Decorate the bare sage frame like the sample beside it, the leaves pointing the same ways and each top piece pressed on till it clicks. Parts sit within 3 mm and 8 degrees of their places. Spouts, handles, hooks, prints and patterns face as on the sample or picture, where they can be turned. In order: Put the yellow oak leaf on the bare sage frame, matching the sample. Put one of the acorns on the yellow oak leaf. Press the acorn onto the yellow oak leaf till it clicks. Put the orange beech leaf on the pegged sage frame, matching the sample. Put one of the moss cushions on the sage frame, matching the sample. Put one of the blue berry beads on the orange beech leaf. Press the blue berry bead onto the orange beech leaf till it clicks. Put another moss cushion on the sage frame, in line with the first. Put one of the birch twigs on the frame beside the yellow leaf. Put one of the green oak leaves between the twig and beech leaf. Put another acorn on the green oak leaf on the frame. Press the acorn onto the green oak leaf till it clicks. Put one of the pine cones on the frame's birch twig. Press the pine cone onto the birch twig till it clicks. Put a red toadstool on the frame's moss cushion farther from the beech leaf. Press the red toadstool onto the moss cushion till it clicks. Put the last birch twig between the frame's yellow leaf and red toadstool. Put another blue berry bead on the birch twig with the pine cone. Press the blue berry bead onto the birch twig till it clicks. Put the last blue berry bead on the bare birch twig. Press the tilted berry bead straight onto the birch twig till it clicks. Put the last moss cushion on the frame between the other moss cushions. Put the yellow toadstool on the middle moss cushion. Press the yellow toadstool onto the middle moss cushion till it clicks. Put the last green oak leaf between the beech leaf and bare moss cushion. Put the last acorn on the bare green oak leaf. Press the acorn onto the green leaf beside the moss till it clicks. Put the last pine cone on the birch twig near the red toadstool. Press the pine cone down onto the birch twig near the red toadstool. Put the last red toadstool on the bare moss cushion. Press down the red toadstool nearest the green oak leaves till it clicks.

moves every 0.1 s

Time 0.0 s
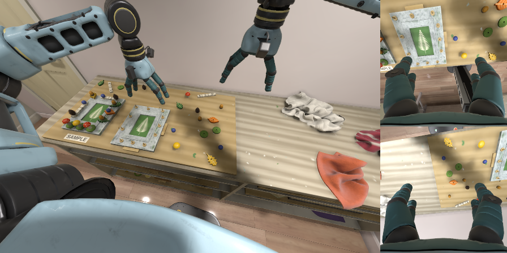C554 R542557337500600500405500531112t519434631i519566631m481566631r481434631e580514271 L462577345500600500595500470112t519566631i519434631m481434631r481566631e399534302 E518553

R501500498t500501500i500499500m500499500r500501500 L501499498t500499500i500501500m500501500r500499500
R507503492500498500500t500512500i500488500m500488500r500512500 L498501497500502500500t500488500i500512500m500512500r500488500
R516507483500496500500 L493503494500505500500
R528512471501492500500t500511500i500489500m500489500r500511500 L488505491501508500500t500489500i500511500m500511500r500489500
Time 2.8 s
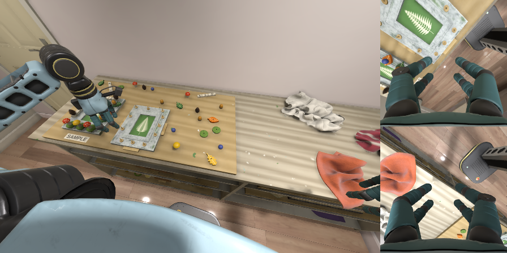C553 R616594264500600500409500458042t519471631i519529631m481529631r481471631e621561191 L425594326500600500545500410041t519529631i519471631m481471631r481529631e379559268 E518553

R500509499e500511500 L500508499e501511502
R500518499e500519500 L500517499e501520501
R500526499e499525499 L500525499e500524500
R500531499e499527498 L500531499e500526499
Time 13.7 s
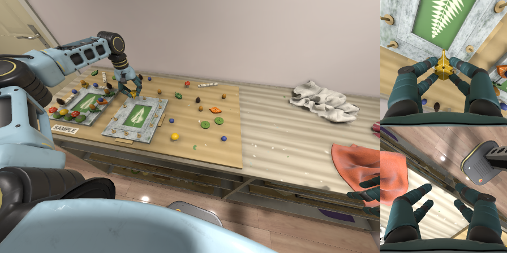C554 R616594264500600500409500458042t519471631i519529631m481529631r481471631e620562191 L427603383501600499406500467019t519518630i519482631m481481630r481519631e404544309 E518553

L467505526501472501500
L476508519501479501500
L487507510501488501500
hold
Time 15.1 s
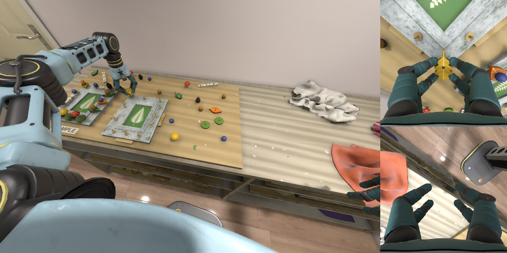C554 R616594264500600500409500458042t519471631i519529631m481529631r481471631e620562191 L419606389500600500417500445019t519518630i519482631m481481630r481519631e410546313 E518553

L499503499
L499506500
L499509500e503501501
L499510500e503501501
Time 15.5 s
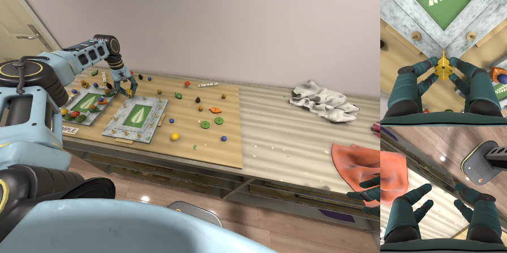C554 R616594264500600500409500458042t519471631i519529631m481529631r481471631e620562191 L419608390500600500417500445019t519518630i519482631m481481630r481519631e410546313 E518553

L500510499
L500511499
L500510498
L500508499
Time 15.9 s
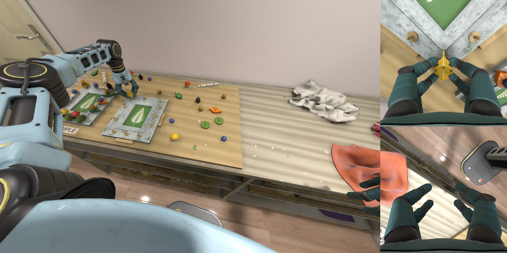C554 R616594264500600500409500458042t519471631i519529631m481529631r481471631e620562191 L419612390500600500417500445019t519518630i519482631m481481630r481519631e411547314 E518553

hold
L500501499
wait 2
Lt500496499i500508498m500509497r500491497
Lt500499500i500503499m500503499r500497499
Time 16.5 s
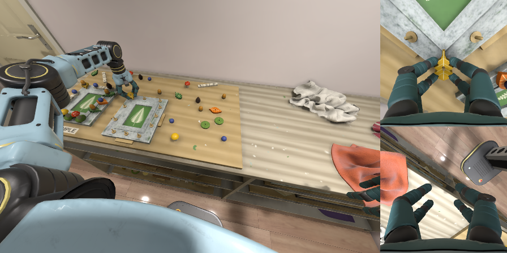C554 R616594264500600500409500458042t519471631i519529631m481529631r481471631e620562191 L419613390500600500417500445019t519518630i519482631m481481630r481519631e411548314 E518553

Lt500501500i500499500m500499500r500501500
Lt500502500i500498500m500498500r500502500
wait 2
L500498499
L502490498500499500500
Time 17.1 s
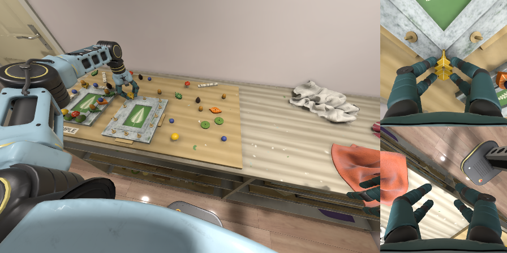C554 R616594264500600500409500458042t519471631i519529631m481529631r481471631e620562191 L419613389500600500417500445024t519520630i519480631m481479631r481521631e411548314 E518553

L505480497500497500500t500502500i500498500m500498500r500502500
L516473494500493500500
L528473491500487500500t500502500i500497500
L540481488500482499500t500502500
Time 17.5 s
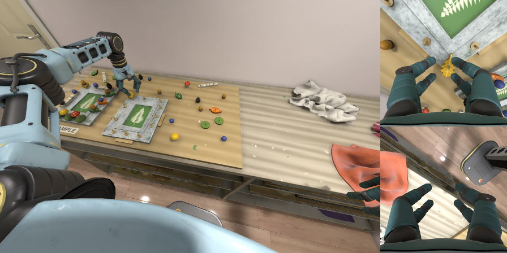C554 R616594264500600500409500458042t519471631i519529631m481529631r481471631e620562191 L425604388500600500423500436028t519522630i519478631m481477631r481523631e409545313 E518553

L546490486500479499500i500498500m500499500r500501500e502491500
L548497486500478499500t500502500e505493502
L549500485500478500500t500501500e508494504
L549500485499478500500t500501501e512493505
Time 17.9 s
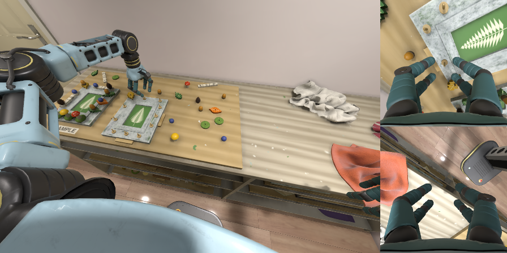C554 R616594264500600500409500458042t519471631i519529631m481529631r481471631e620562191 L443603383499600501443500418031t519524630i519476631m481476631r481524631e410542313 E518553

L549500485499478499500
L549500485500478499500
L549500486500478499500
L549500486500477499500
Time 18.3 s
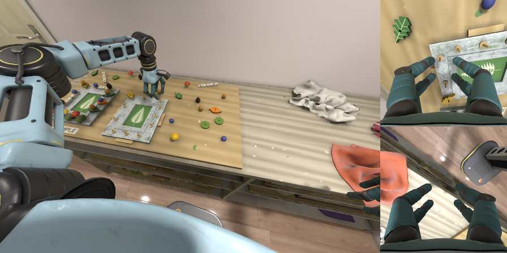C554 R616594264500600500409500458042t519471631i519529631m481529631r481471631e620562191 L458603379500600500464500407032t519524631i519476631m481476631r481524631e415540316 E518553

L548500486500477499500
L548500485500477500500e525494509
L548500485500478500500
L548499485500478499500
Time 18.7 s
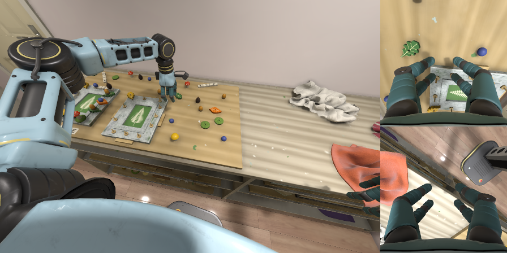C554 R616594264500600500409500458042t519471631i519529631m481529631r481471631e620562191 L476604374499600500492500400032t519524631i519476631m481476631r481524631e424538319 E518553

L549499486500478499500
L548500486500478499500
L548501486500478499500e535496506
L548501486500478499500
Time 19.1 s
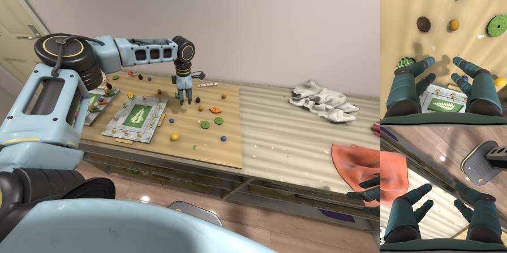C554 R616594264500600500409500458042t519471631i519529631m481529631r481471631e620562191 L496604369500600500522500402032t519524631i519476631m481476631r481524631e435537321 E518553

L546502486500479500500
L538506488500482500500
L528509491501486499500
L515507495501492499500
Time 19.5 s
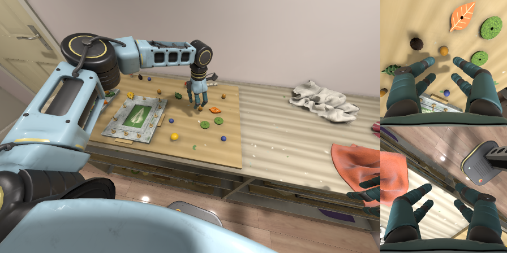C554 R616594264500600500409500458042t519471631i519529631m481529631r481471631e620562191 L508606365499600500541500409032t519524631i519476631m481476631r481524631e446538322 E518553

hold
hold
hold
hold
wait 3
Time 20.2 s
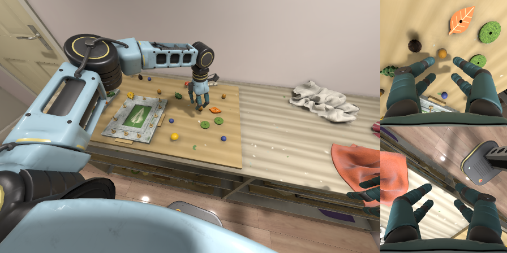C554 R616594264500600500409500458042t519471631i519529631m481529631r481471631e620562191 L510607365500600500544500410032t519524631i519476631m481476631r481524631e447538322 E518553

L497500499
hold
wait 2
L499499500
L499501500
